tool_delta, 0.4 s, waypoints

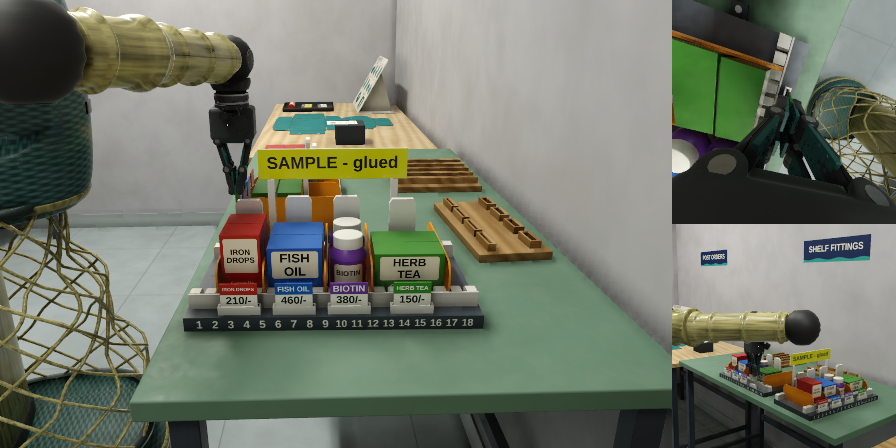R -195 287 1055, 0 100 0, -100 0 -4, 2. Base. Camera 384, 0 33 94, 100 1 0

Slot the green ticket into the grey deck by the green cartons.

R500501510501500500498 B500500500
